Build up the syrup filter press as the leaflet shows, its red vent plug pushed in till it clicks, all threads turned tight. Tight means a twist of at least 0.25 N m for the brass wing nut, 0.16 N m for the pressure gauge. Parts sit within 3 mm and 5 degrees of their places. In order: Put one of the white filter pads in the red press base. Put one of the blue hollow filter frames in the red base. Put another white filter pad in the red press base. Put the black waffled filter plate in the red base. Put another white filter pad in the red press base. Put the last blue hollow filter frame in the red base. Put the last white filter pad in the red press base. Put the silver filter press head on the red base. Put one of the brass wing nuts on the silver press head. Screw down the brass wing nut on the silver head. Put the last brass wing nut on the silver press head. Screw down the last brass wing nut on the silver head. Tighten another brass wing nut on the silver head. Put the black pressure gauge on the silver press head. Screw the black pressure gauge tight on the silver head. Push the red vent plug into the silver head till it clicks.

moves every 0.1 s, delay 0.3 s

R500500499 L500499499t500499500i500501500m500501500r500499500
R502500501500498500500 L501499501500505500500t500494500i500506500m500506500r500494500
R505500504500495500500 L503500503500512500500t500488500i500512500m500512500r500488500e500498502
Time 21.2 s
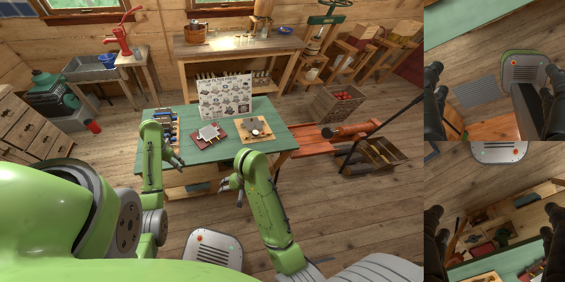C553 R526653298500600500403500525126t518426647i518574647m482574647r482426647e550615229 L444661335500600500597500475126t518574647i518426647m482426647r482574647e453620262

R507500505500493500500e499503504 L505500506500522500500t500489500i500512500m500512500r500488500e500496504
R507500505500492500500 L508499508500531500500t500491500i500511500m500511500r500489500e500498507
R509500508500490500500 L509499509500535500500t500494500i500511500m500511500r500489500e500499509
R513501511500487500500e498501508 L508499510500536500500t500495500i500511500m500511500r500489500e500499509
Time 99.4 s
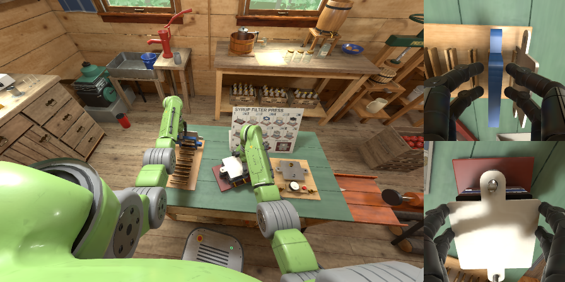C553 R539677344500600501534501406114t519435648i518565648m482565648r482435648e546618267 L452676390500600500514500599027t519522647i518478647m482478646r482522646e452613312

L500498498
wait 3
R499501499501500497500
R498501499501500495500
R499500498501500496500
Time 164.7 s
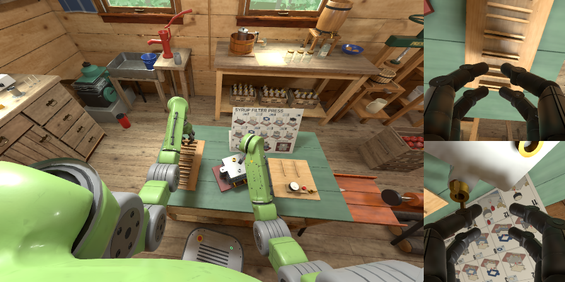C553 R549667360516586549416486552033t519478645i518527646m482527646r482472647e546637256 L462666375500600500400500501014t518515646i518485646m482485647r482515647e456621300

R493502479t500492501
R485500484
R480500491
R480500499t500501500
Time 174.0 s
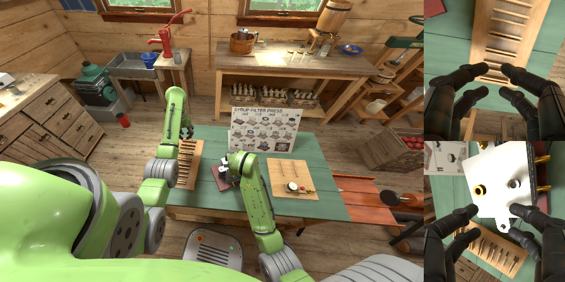C553 R523662334495589545511545412039t519472647i518527646m482527646r482472647e548635237 L462654375500600500400500496014t518515646i518485646m482485647r482515647e457614301

B500454508
B500449509
B500445510
B499440511
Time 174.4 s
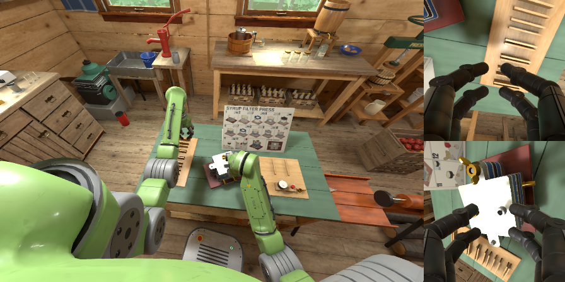C553 R523662334494589545511545412039t519472647i518527646m482527646r482472647e545636238 L462654375500600500400500496014t518515646i518485646m482485647r482515647e455614302

B499437511
B499435511
B500434512
B500433512
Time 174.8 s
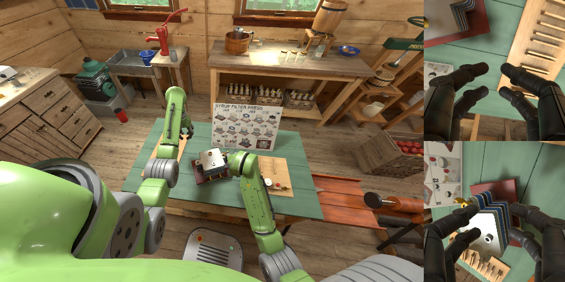C554 R523662334494589545511545412039t519472647i518527646m482527646r482472647e544636238 L462654375500600500400500496014t518515646i518485646m482485647r482515647e454614302

B500433512
B499434512
B499435512
B499437511
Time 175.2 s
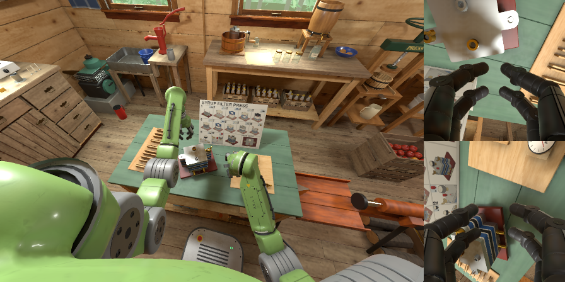C553 R523662334494589545511546412039t519472647i518527646m482527646r482472647e543636239 L461654375500600500400500496014t518515646i518485646m482485647r482515647e453614303

B500440510
B500443510
B499447510
B499453508
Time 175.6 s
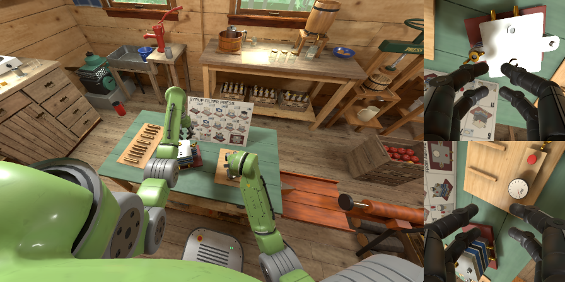C553 R522662334494589545511546412039t519472647i518527646m482527646r482472647e543636238 L461654375500600500400500496014t518515646i518485646m482485647r482515647e453614303

B500459507
B500465506
B499471505
B499477504
